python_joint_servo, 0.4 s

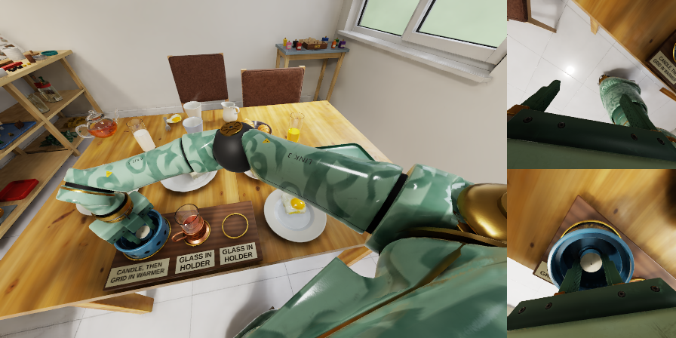R joints 95 -11 -100 60 -121 94 17, 512 105 51, 0 0 -100, 45 -89 0, 37. L joints 12 122 -11 128 131 -73 50, 366 402 189, -1 0 -100, 0 -100 0, 110. Torso joints 234. Base. Head -34 47. Camera 179 -44 518, 57 -38 -73, -55 -83 0
right.servo_j([1.659, -0.189, -1.750, 1.054, -2.105, 1.639, 0.299])
right.gripper.move(0.037)
left.servo_j([0.207, 2.137, -0.193, 2.239, 2.291, -1.279, 0.880])
left.gripper.move(0.110)
torso.move(0.234)
base.move(0.000, 0.000, 0.000)
head.move(-0.586, 0.816)

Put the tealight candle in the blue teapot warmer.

right.servo_j([1.639, -0.196, -1.757, 1.036, -2.110, 1.621, 0.299])
right.gripper.move(0.035)
